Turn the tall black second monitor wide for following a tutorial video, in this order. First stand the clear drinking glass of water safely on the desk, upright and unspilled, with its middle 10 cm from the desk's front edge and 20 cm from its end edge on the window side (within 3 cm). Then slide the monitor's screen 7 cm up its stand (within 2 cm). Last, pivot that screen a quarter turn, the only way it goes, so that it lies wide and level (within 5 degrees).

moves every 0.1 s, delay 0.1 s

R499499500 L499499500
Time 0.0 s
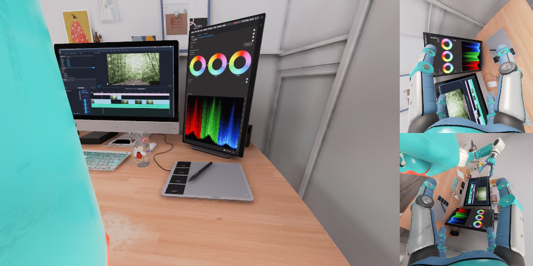C520 R559435252416535542529463588126t500427623i572500623m500572623r428500623e608479195 L447443321566561544523539411126t500573623i573500623m500427623r427500623e377471311

Li502500499r498500499
L500499499i508500496r492500496
R500499499 Li514500492r486500492
Li519500488r481500488
Li516500490r484500490
Li511500492r489500492
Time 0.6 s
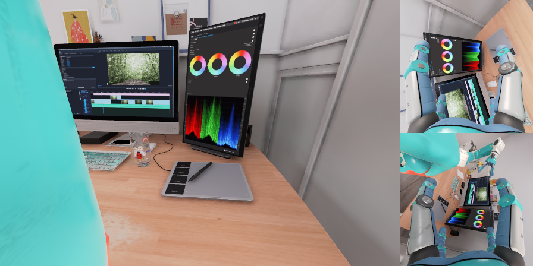C520 R559435252416535542529463588126t500427623i572500623m500572623r428500623e608480195 L447443321566561544523539411126t500573623i585500617m500427623r415500617e377471311

hold
hold
L500499501499500500500t500499500m500501500
L501503505492497500500t500491500m500509500
L503508509483494500500t500488500m500512500
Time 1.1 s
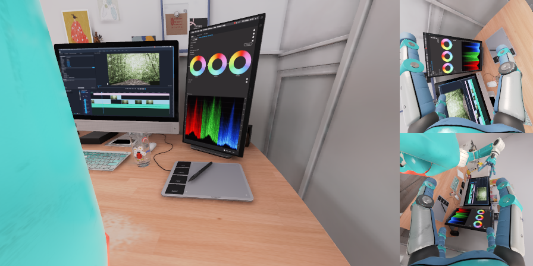C520 R559435252416535542529463588126t500427623i572500623m500572623r428500623e608480195 L447443321566562543523539411126t500572623i596500609m500427623r404500609e377471311

L506513515474491501500t500489500m500511500
L508518520468487501500t500492500m500509500
L508526526463482502500t500494500m500504500
L507533530460478502500t500498500m500501500
L505538532461476502500t500499501i499500501m500511501r501500501
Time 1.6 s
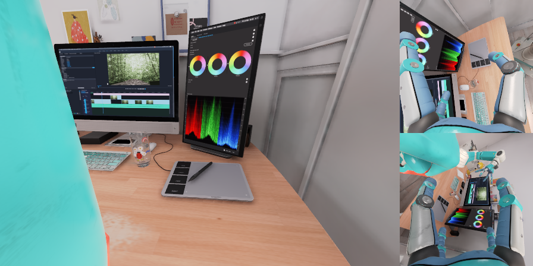C520 R559435252416535542529463588126t500427623i572500623m500572623r428500623e608480195 L450452330558579519543491410101t500557624i596500609m500442624r404500609e377466309

L502542534462474502500t500502500i501500500m500502500r499500500e500493498
L498546534464473502500t500497500m500506500e500495499
L494549533464473501500t500485499i496500503m500519498r504500503e501495500
L489552531464474501500t500499499i499500500m500497499r501500500e502494502
L486552529464474502500i502500498r498500498e505493507
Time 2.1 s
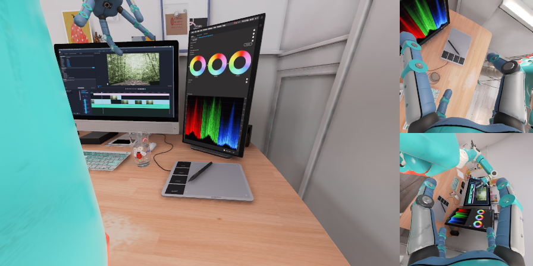C520 R559435252416535542529463588126t500427623i572500623m500572623r428500623e608480195 L451477347554582485576444467087t500552624i595500610m500452624r405500610e377462308

L482552527465474503500i504500496r496500496e507493511
L478553525466473505500e509495515
L475552522468471506500i502500498r498500498e509496514
L473552519471470507500e510497515
L470550517475467508500i502500498r498500498e507499511
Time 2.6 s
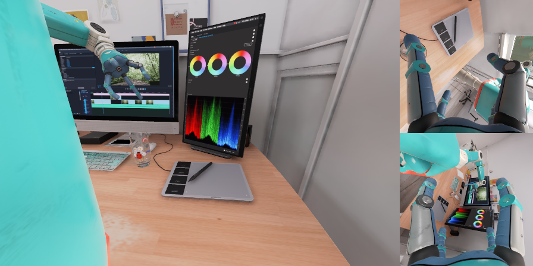C520 R559435252416535542529463588126t500427623i572500623m500572623r428500623e608480195 L441506361564568464575453546097t500555623i593500612m500445623r407500612e381459314

L468548515478465509500i504500496r498500498e504501506
L468545511482464510500r498500498
L471539509487465510500r498500498
L476530506491469508500
L482522504494476507500
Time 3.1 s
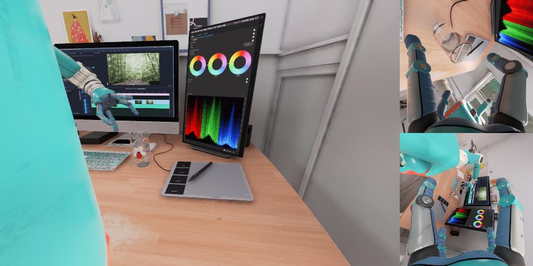C520 R559435252416535542529463588126t500427623i572500623m500572623r428500623e608480195 L424532370572567483530491595097t500555623i592500612m500445623r409500613e383459317

L488514502496485505500r496500497
L494507501498492503500
L497502500499496501500i502500498
Lr497500497
Lr497500497
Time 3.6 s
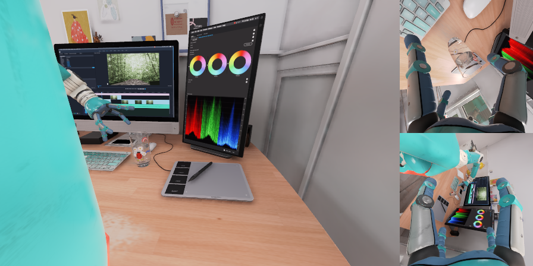C520 R559435252416535542529463588126t500427623i572500623m500572623r428500623e608480195 L419539372570572497504500600097t500555623i592500612m500445623r407500611e382458315

Li502500498r497500497
hold
hold
Li504500497
L500498499
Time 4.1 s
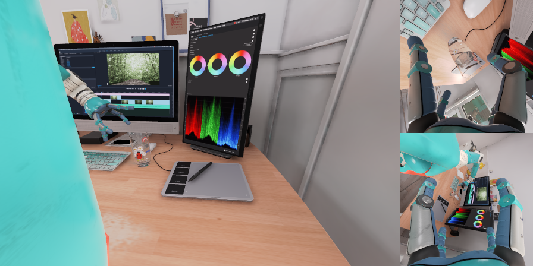C520 R559435252416535542529463588126t500427623i572500623m500572623r428500623e608480195 L419539372570571497504500600097t500555623i590500614m500445623r407500611e382458315

hold
Li503500497
L500499500i503500497
Li503500497
L506503499t500495500m500506500
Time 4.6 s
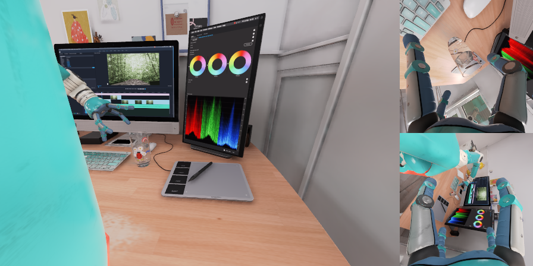C520 R559435252416535542529463588126t500427623i572500623m500572623r428500623e608480195 L419539372570571497504500600097t500555623i593500611m500445623r407500611e382458315

L516510496
L524517495i503500497e510498514
L529523496t500498500m500506500e517496522
L528524496m500505500e519498524
L522520497t500498500m500505500e517501521
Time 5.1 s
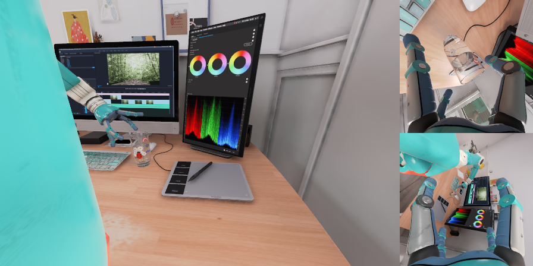C520 R559435252416535542529463588126t500427623i572500623m500572623r428500623e608479195 L428546370570571497504500600086t500551623i593500611m500451623r407500611e386457321

L516516498t500497500m500505500e515502517
L512511499t500497500m500505500
L507507499t500496500m500505500
Lt500496500m500505500
L500499499t500495500m500505500
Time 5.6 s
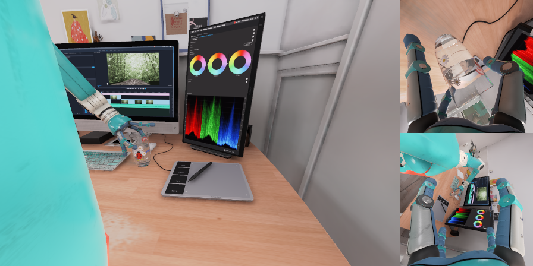C520 R559435252416535542529463588126t500427623i572500623m500572623r428500623e608479195 L437555370570572497503500600076t500547623i593500612m500458623r407500611e393458329

Lt500495500m500505500
Lt500495500m500505500
Lt500495500m500505500
Lt500495500m500505500
Lt500498500
